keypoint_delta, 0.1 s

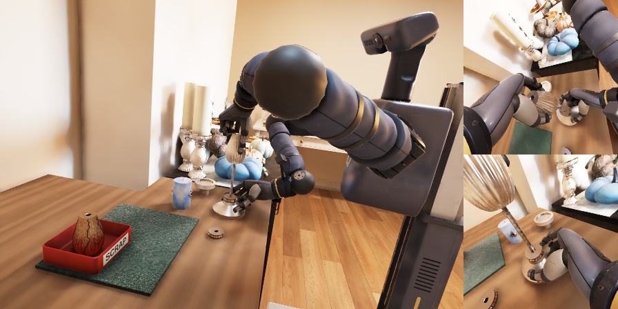R 41 369 798, -73 56 -38, -46 0 89, 41, tips 18 8 125, 17 85 126, 6 44 67, -10 41 60, -22 40 54. L 35 188 795, 0 100 0, 34 0 -94, 47, tips 15 -15 124, 24 -77 125, 6 -77 125, -10 -43 56, -22 -42 51. Camera 397, 3 26 97, 99 -11 0

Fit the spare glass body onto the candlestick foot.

R499504501495503512509503486t496506500i498494500m500500500r500500500l500500500 L500504500495500514505500486t501481497i499510499m500510498r500500500l500500500
